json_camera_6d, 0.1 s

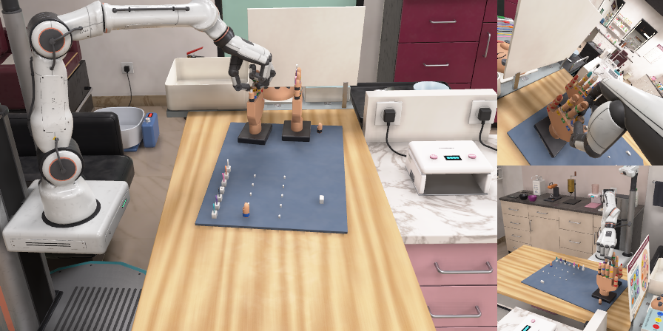R 18 -232 1697, 8 86 51, 98 -16 13, 8, tips 25 45 155, 26 83 157, 9 64 89, -14 61 79, -31 59 72. Base. Camera 823, -2 -86 -50
{"arm": {"position": [0.018, -0.232, 1.697], "rotation": [-0.192, -0.485, 0.853, 0.978, -0.162, 0.128], "gripper": 0.008, "thumb": [0.025, 0.045, 0.155], "index": [0.026, 0.083, 0.157], "middle": [0.009, 0.064, 0.089], "ring": [-0.014, 0.061, 0.079], "little": [-0.031, 0.059, 0.072]}, "base": [0.000, 0.000, 0.000]}

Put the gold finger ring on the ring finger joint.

{"arm": {"position": [0.019, -0.220, 1.704], "rotation": [-0.192, -0.486, 0.853, 0.978, -0.161, 0.129], "gripper": 0.000, "thumb": [0.027, 0.062, 0.147], "index": [0.029, 0.068, 0.149], "middle": [0.009, 0.063, 0.089], "ring": [-0.014, 0.062, 0.079], "little": [-0.031, 0.059, 0.072]}, "base": [0.000, 0.000, 0.000]}
